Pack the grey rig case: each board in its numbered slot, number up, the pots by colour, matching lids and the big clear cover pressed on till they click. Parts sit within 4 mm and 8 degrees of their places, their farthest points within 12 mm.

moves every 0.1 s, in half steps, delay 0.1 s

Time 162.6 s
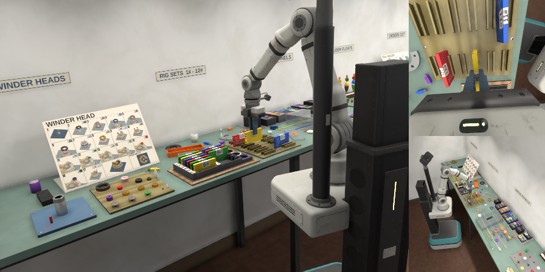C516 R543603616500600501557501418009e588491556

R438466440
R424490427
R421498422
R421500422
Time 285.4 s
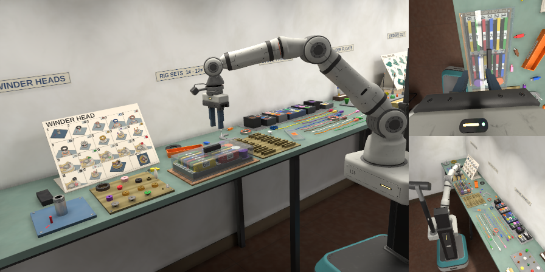C516 R502580565498600500443499582045e596514564

hold
hold
hold
hold
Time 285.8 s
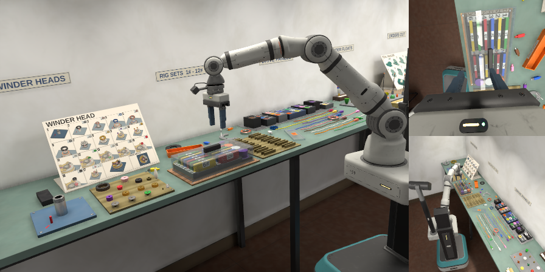C516 R502579564498600500443499582060e596514564

hold
hold
hold
hold
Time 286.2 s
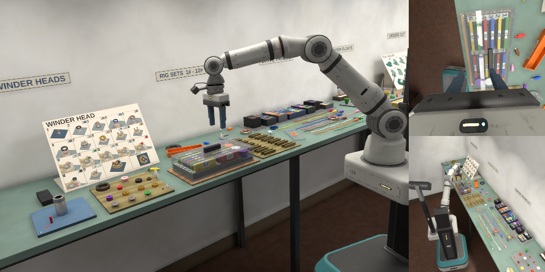C516 R502579564498600500443499582060e596514564

hold
hold
hold
hold
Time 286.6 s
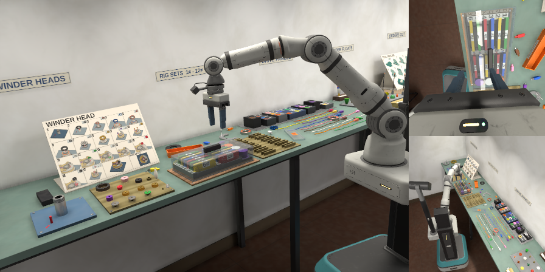C516 R502579564498600500443499582060e596514564

done
